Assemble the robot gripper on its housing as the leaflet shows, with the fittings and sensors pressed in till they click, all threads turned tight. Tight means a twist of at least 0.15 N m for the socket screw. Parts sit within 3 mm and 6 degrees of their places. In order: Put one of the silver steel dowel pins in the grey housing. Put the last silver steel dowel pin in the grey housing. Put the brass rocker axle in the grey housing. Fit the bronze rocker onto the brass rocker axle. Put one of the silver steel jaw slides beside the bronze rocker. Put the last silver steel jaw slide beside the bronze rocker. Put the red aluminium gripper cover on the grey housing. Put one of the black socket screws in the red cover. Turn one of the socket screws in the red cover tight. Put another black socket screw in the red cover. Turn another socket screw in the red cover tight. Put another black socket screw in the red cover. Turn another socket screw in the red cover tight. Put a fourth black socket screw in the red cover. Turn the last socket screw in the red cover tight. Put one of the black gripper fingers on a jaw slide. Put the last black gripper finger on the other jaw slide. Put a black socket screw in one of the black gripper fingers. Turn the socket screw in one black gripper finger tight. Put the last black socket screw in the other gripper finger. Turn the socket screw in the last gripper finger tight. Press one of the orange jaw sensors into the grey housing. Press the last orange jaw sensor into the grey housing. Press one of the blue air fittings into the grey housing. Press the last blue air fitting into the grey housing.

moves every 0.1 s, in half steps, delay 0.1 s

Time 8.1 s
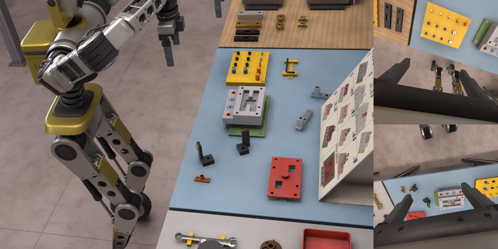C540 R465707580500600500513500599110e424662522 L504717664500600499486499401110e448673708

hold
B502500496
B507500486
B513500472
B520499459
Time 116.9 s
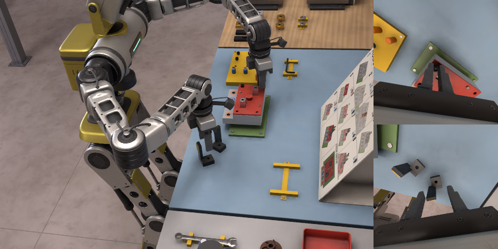C540 R483761535500600500531500405050e439706478 L533761601500600500499500400012e505698667

L500500500502616501500
L500500500502616501500
L500500500500608500500
L500500500500568500500
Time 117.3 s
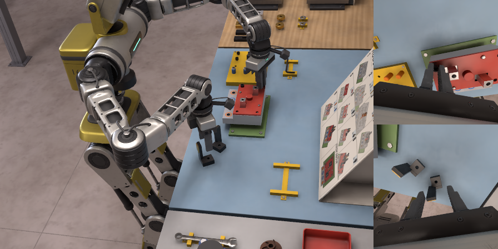C540 R483762535500600500531500405050e439706478 L533761601500600500425500434012e505699667

L500500500500526500510
L500500500500506500506
hold
hold
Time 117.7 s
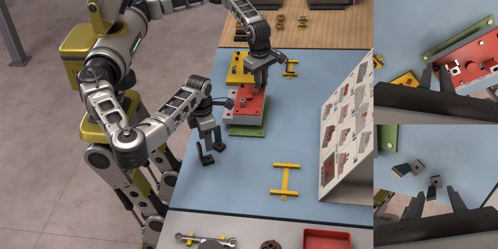C540 R483762535500600500531500405050e439706478 L533761601500600500417500444018e505699667

L500500500500492500500
L500500500500450500500
L500500500500406500500
L500500500500384500500
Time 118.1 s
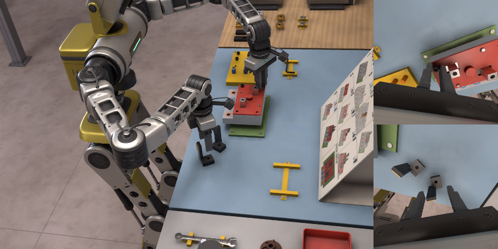C540 R483762535500600500531500405050e439706478 L533761601500600500442500418018e505699667

L500500500500380500500e500488496
L500500500500380500500
L501498498500380500500
L500500500498380499500
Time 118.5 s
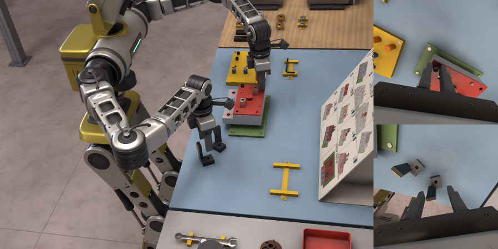C540 R483762535500600500531500405050e440707478 L533761601500600500527500404018e505698666

L500500500499380497500
L502500501501380498500
L500500500500380500500
L500500500500380500500
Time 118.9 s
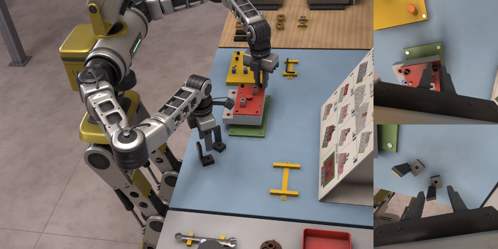C540 R483762535500600500531500405050e439707478 L533761601500600500592500461018e505697666

L500500500500380500500
L500500500500380500500e499490502
L500500500499380497500
L500500500499380497500
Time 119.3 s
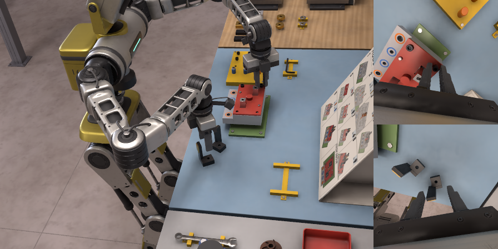C540 R483761535500600500531500405050e439706478 L533761601500600500588500547018e505695666

L500502500500380500500
L500500500500380500500e498490499
L500500500500380500500
L500498500500380500500
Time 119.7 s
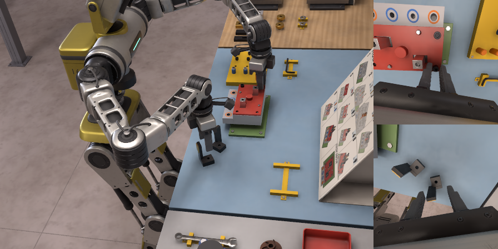C540 R483762535500600500531500405050e440706478 L533761601500600500518500598018e505694666

L500498500500380500500
L500500500501380498500
L500500500501380498500e498484495
L500500500498380499500
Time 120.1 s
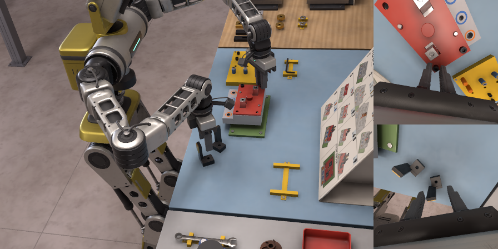C540 R483762535500600500531500405050e439706478 L533761601500600500435500576018e505692665

L500500500498384499500
L500500500500406500500
L500500500500436500482
L500500500500466500500
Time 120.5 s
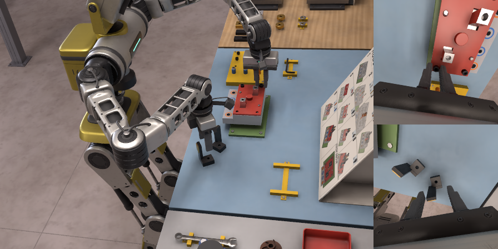C540 R483761535500600500531500405050e439706478 L533761601500600500401500517012e504691665

hold
hold
hold
hold
L502500501500550500500
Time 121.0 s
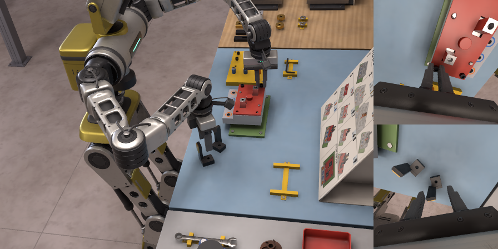C540 R483762535500600500531500405050e439706478 L533761601500600500401500512012e504691665

L502500501500600500500
L502500501500618500500
L502500501500618500500
L502500501500620500500
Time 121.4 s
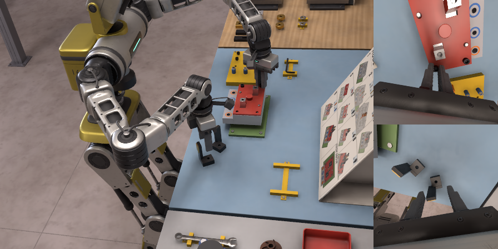C540 R483762535500600500531500405050e439706478 L533761601500600500439500579012e505693666

L502500501500620500500e501500498
L502500501500620500500
L502500501500620500500
L502500501500620500500
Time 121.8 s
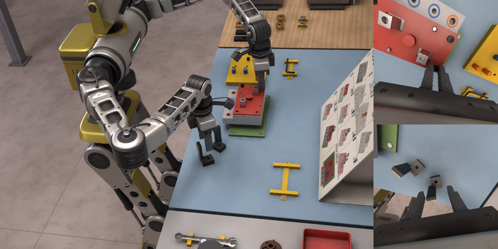C540 R483762535500600500531500405050e439706478 L533761601500600500524501597012e505694666

L500500500500620500500
L500500500500620500500
L500500500500620500500
L500500500500620500500
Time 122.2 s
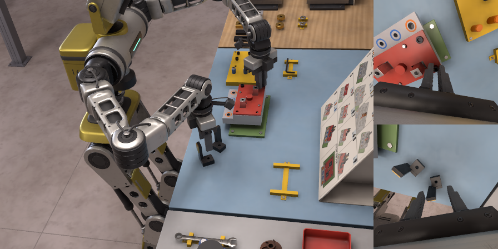C540 R483762535500600500531500405050e440706478 L533761601500600500591500542012e505696666

L500500500500620500500
L500500500500620500500e501500498
L500500500500620500500
L500500500502620501500
